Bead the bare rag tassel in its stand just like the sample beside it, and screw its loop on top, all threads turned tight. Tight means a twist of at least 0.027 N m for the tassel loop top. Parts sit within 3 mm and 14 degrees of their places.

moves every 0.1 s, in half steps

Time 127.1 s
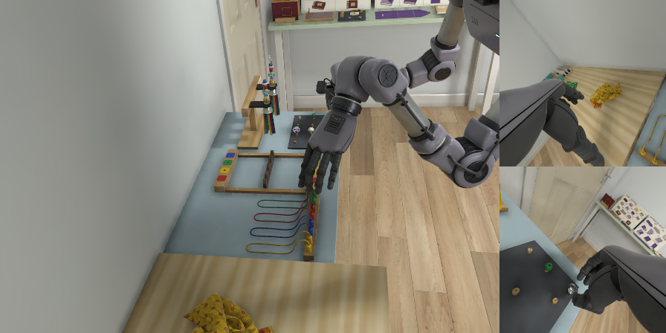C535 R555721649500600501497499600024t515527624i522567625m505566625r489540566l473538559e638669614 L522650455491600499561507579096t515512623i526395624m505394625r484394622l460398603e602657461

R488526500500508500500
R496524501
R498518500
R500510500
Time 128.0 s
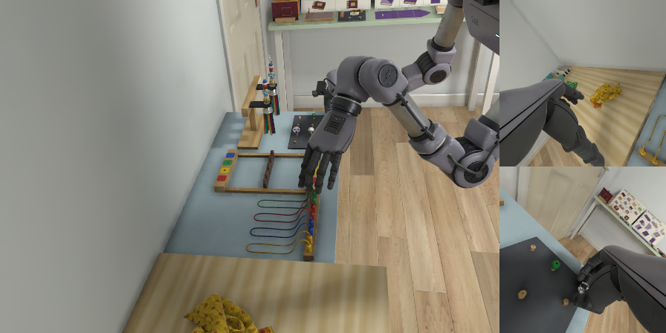C535 R553726649500600501500499600022t514528624i522565626m505565625r489540566l473538559e634669612 L522650455491600499561507579096t515512623i526395624m505394625r484394622l460398603e602657461

Rt501505500i499494500m500495500
Rt500506500i499494500m500495500
Ri499494500m500495500
Rt500507499i499494499m500495500
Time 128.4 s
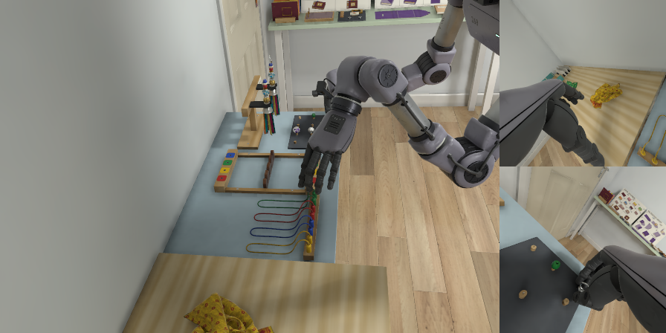C535 R553726649499600501500499600013t514531625i521558626m505560625r489540566l473538559e634669612 L522650455491600499561507579096t515512623i526395624m505394625r484394622l460398603e602657461

Rt501508499i499494499m500495500
Ri500495500m500495500
Rt501506498i500499499m500499499
Rt501511496i500497498m500497497r500501498l500500498
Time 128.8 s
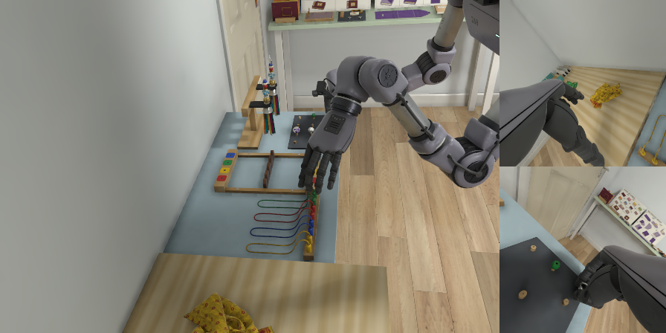C535 R553726649499600501500499600006t514533625i521553626m505556626r489540566l473538559e634669612 L522650455491600499561507579096t515512623i526395624m505394625r484394622l460398603e602657461

Rt502516494i500495497m500495496r500500497
Rm500494497r500500497l500500497
Ri500494498m500493497r500500497
Rt501513496r500500497l500500498
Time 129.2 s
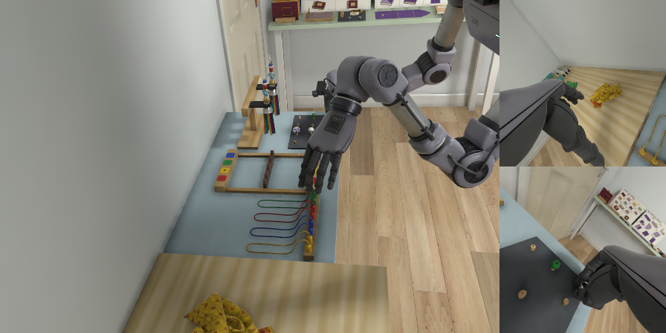C535 R553727649500600501500499600004t515536624i521553625m505557625r489540563l473538557e634669612 L522650455491600499561507579096t515512623i526395624m505394625r484394622l460398603e602657461

Rr500500497l500500498
hold
Rr500501497l500501498
R502496500
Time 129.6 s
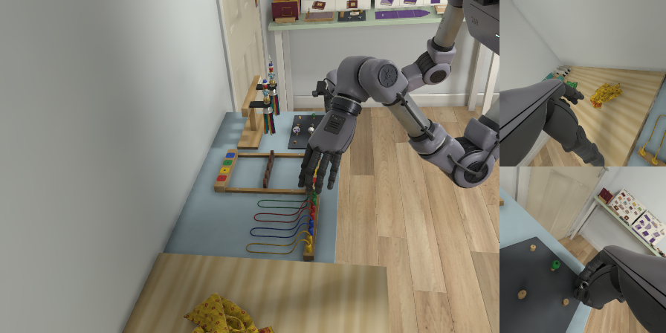C535 R553727649500600501500499600004t515536624i521553625m505556625r489540559l473538554e634669612 L522650455491600499561507579096t515512623i526395624m505394625r484394622l460398603e602657461

R502486500r500501498l500501498
R509470502t500511497i500495498m500494498r500501498l500501498
R511456502t500508498i500496499m500495498r500501499
R495442495500492500500r500501499l500501499
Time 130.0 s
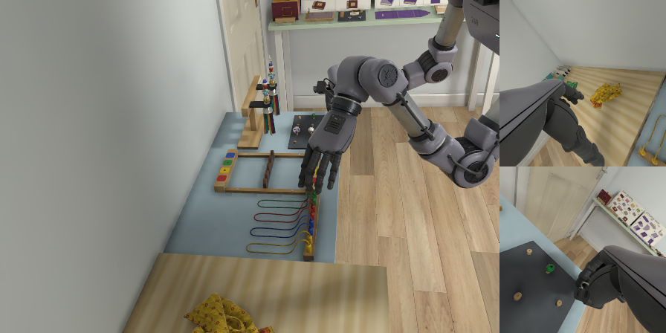C535 R555721649500600501500499600005t514535624i521553625m505557625r488542556l472539552e637669614 L522650455491600499561506579096t515512623i526395624m505394625r484394622l460398603e602657461

R470430483500484500500t501509497l500501499
R446424474500478500500r500501500
R433426470500474500500
R429428469500474498500
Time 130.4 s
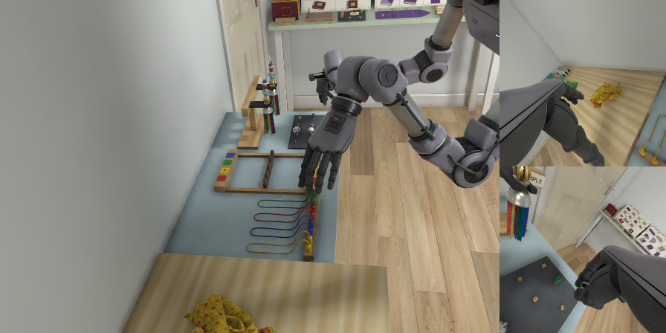C535 R545706644499600501485499599005t514535624i521553625m505557625r488543556l472540551e631669613 L522650455491600499561507579096t515512623i526395624m505394625r484394622l460398603e602657461

R429428469500474500500
R429428469500474500500
R429430469500474500500
R429430469500474500500
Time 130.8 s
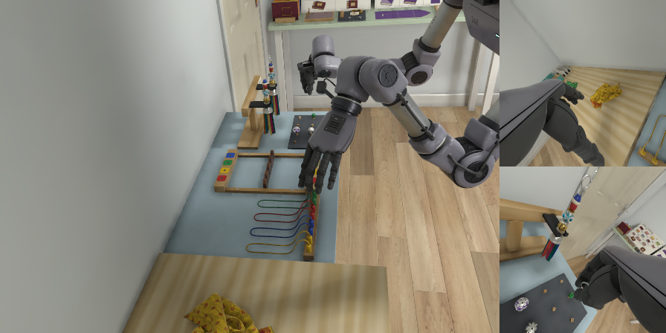C535 R530691638500600501467499594005t514535624i521553625m505557625r488543556l472540551e617667608 L522650455491600499561507579096t515512623i526395624m505394625r484394622l460398603e602657461

R427428469500474500500
R429430471500474500500
R429430469500474500500
R431430468500474500500
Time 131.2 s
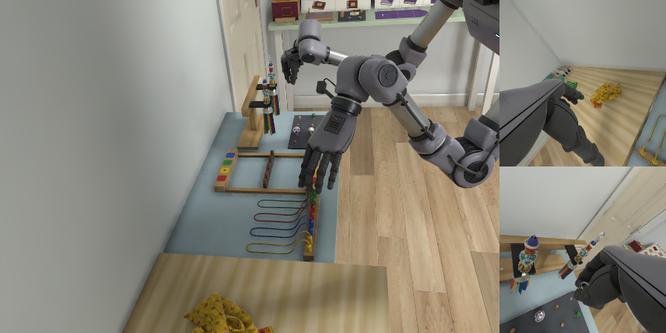C535 R515675631500600501449499586005t514535624i521553625m505557625r488543556l472540551e601662603 L522650455491600499561507579096t515512623i526395624m505394625r484394622l460398603e602657461

R431432468498474502500
R435442470498480502500
R443456468500486500500
R458474471
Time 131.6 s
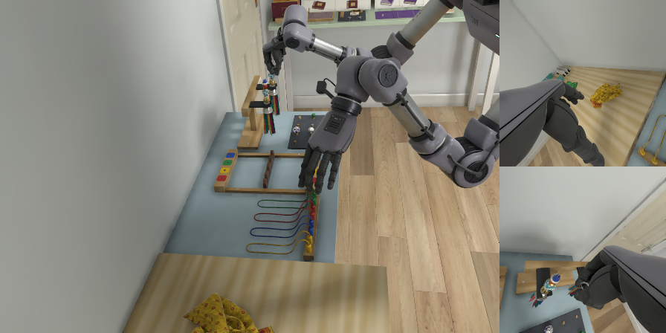C535 R502664625499600500437499578005t514535624i521553625m505557625r488543556l472540551e588654597 L522650455491600499561507579096t515512623i526395624m505394625r484394622l460398603e602657461

R474486479
R488496488
R495500497500500502500
R500500500
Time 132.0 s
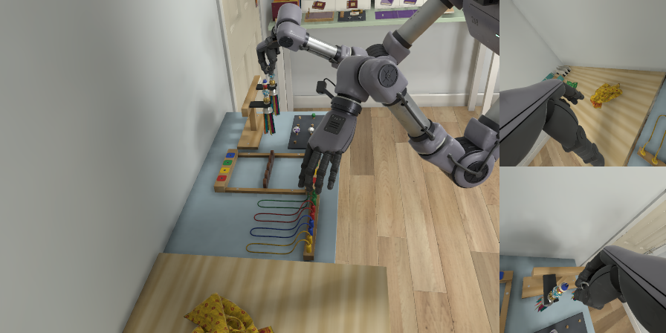C535 R497661621499600501436499577005t514535624i521553625m505557625r488543556l472540551e585652594 L522650455491600499561507579096t515512623i526395624m505394625r484394622l460398603e602657461

hold
hold
hold
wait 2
R493502495504500499500
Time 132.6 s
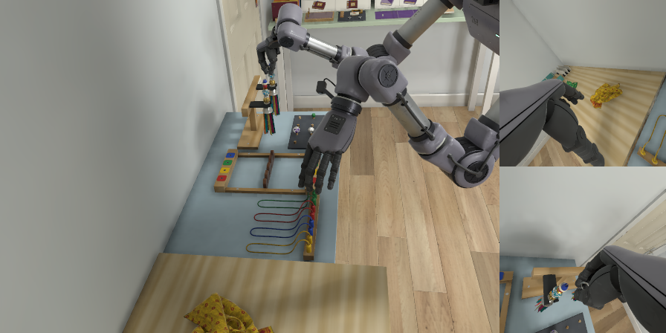C535 R497661621499600501436499577005t514535624i521553625m505557625r488543556l472540551e585652594 L522650455491600499561507579096t515512623i526395624m505394625r484394622l460398603e602657461

R486502489508500500500
R481502483511500502500
R481502483511500502500
R486504489
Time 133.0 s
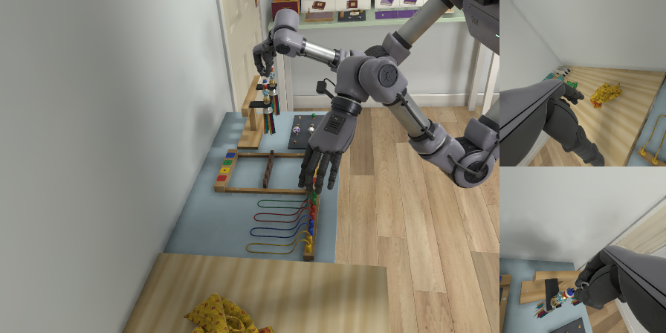C535 R493662618498600508436493577005t514535624i521553625m505557625r488543556l472540551e583651589 L522650455491600499561507579096t515512623i526395624m505394625r484394622l460398603e602657461

R491502494
R495502497
R500506498
R500506500
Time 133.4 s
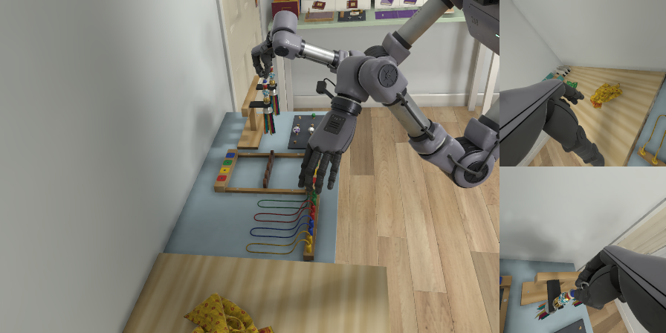C535 R493662618498600508436492577005t514535624i521553625m505557625r488543556l472540551e583651588 L522650455491600499561507579096t515512623i526395624m505394625r484394622l460398603e602657461

R500506500
R500504500t500508498i500496498m500494497
hold
R502506500t500510497i500496498
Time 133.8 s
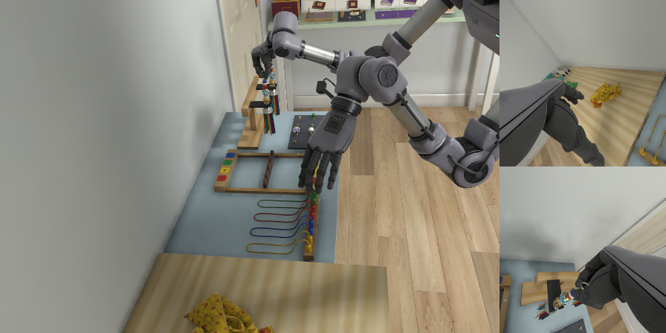C535 R493663618498600508436492577005t514535624i521552624m505556625r488543556l472540551e583651588 L522650455491600499561507579096t515512623i526395624m505394625r484394622l460398603e602657461

Rt501512496i500496498m500494497
Rt501514496i500495498m500493497
hold
Rt501513496
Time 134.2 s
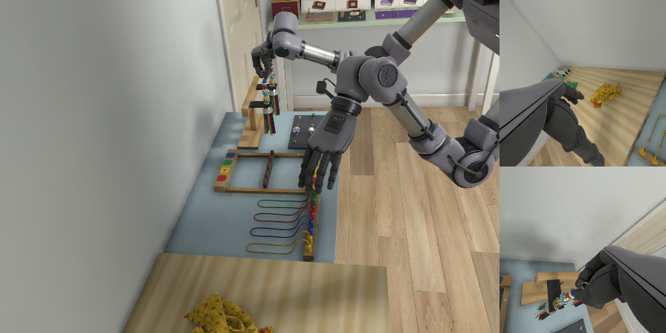C535 R493663618498600508436492577004t514536624i521552624m505556625r488543556l472540551e583651588 L522650455491600499561507579096t515512623i526395624m505394625r484394622l460398603e602657461

hold
R500504500500502500500
R500504500500512500500
R502504500500526500500
R500504500500544500500
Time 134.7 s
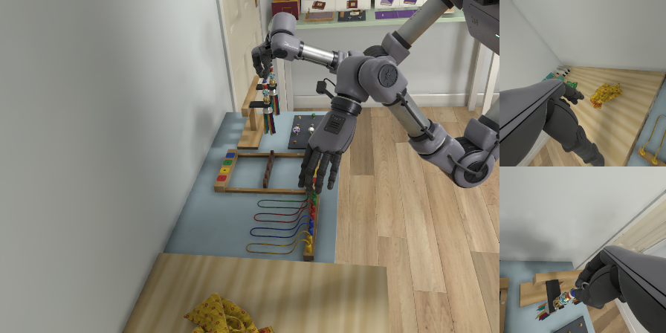C535 R492663618498600508441492580004t514536624i521552624m505557625r488543556l472540551e582650587 L522650455491600499561507579096t515512623i526395624m505394625r484394622l460398603e602657461

R500506502500562498500
R498504502500574498500
R500504502500580500500
R500504502500582500500
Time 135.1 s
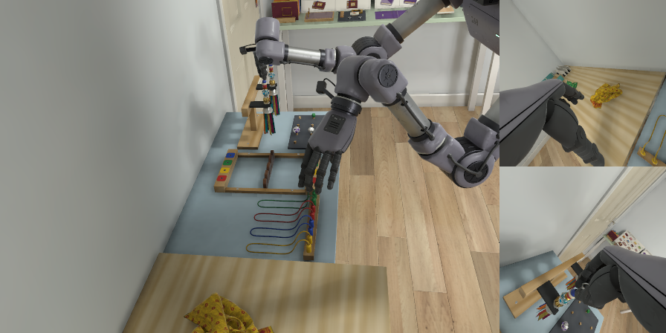C535 R492663618503600508490493599003t513536624i521551624m505557625r488543556l472540551e572639583 L522650455491600499561507579096t515512623i526395624m505394625r484394622l460398603e602657461

R500504502500576500500t503512496i500497499m500491496
R502504502502560498500
R503504504502546498500
R502504502500526500500
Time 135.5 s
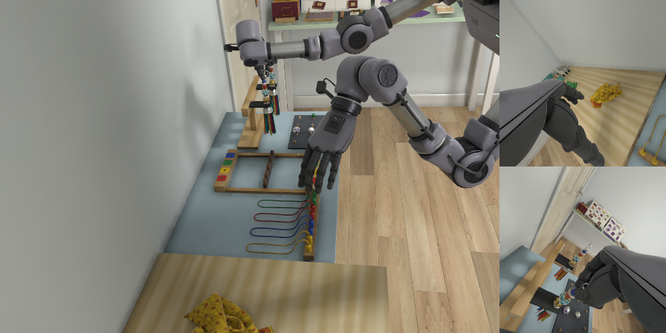C535 R492663619506600506534492594003t514536624i521550624m505557625r488543556l472540551e562621583 L522650455491600499561507579096t515512623i526395624m505394625r484394622l460398603e602657461

hold
hold
hold
hold
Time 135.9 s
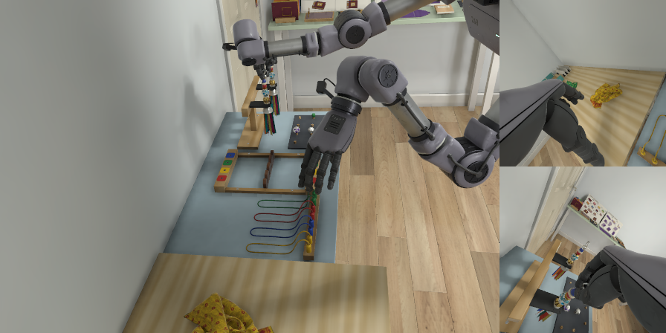C535 R492663619506600506538492592003t515536624i521551624m505557625r488543556l472540551e561619583 L522650455491600499561507579096t515512623i526395624m505394625r484394622l460398603e602657461

hold
hold
hold
R502502500
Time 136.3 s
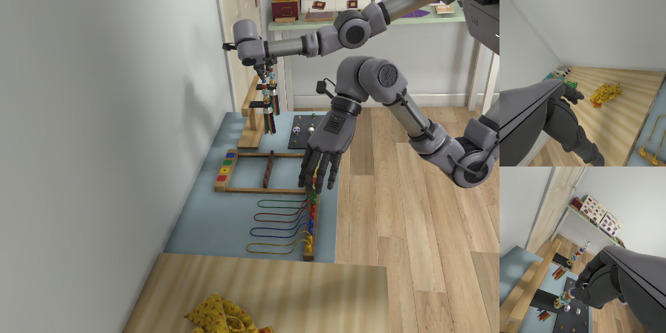C535 R492663619506600506538492592003t515536624i521551624m505557625r488543556l472540551e561619583 L522650455491600499561507579096t515512623i526395624m505394625r484394622l460398603e602657461

R502500500
hold
R500498500
Rt500507498i501500500m500492496
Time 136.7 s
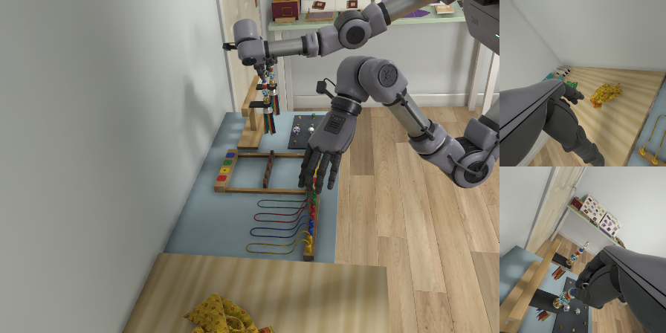C535 R493663619506600506538492592003t515536624i521551624m505557625r488543556l472540551e561619583 L522650455491600499561507579096t515512623i526395624m505394625r484394622l460398603e602657461

hold
hold
hold
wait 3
R500500502
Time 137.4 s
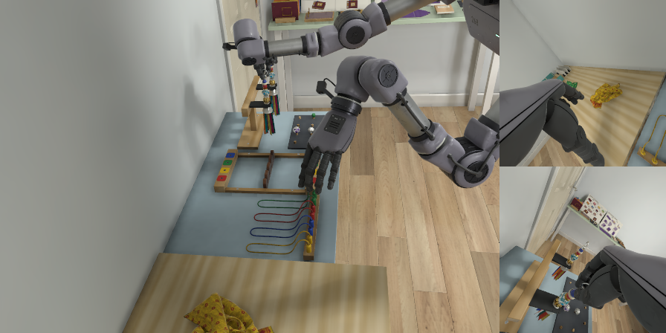C535 R493663619506600506538492592004t515536624i521551624m505557625r488543556l472540551e561619583 L522650455491600499561507579096t515512623i526395624m505394625r484394622l460398603e602657461

R498498502
R498498502
R498498502
hold
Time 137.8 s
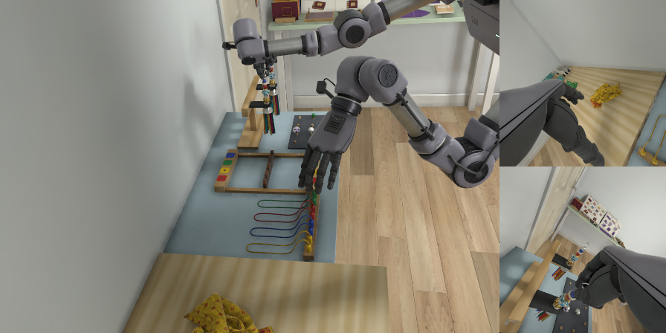C535 R492662619506600506538492592004t515536624i521551624m505557625r488543556l472540551e561618583 L522650455491600499561507579096t515512623i526395624m505394625r484394622l460398603e602657461

hold
hold
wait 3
R500498500498486500500
R500496500498470498500
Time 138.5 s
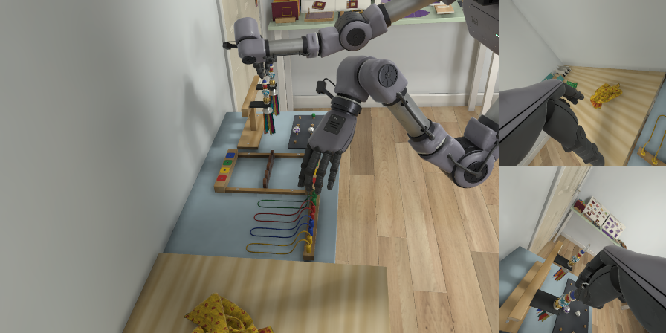C535 R492662619506600505531493595004t515536624i521551624m505557625r488543556l472540551e562621583 L522650455491600499561507579096t515512623i526395624m505394625r484394622l460398603e602657461

R504498499498454498500
R502498500498442500500
R504500499496438501500t499509497m500492496
R504500499496438501500t499511496i500498499m500491495
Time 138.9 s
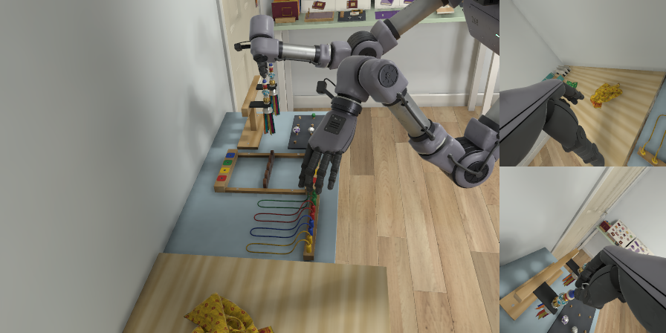C535 R493662619504600505490495599004t514536624i521551624m505557625r488543556l472540551e570636584 L522650455491600499561506579096t515512623i526395624m505394625r484394622l460398603e602657461

R504498501496436501500t500512496m500490495
R506500501498436498500
R504500501498436498500
R504500499496436499500
